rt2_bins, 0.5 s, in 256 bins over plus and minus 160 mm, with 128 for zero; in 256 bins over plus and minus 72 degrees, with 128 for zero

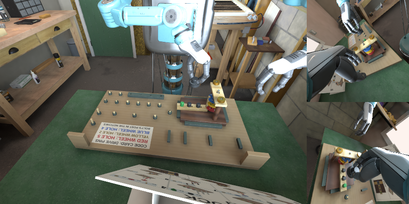R 515 89 984, -1 0 -100, 61 79 0, 16, tips 15 31 124, 23 61 124, 6 64 125. L 563 328 982, 0 0 -100, -20 98 0, 36, tips 15 -21 124, 24 -72 125, 6 -72 125. Base. Camera 1029 8 1306, -74 -12 -66, -14 99 -3

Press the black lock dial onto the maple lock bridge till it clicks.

0 139 192 131 128 128 123 250 128 128 128 128 128 128 128 128 128 128 128 128 128 128 128 158 128 128 128 128 128 128 128 128 128 128 128 128
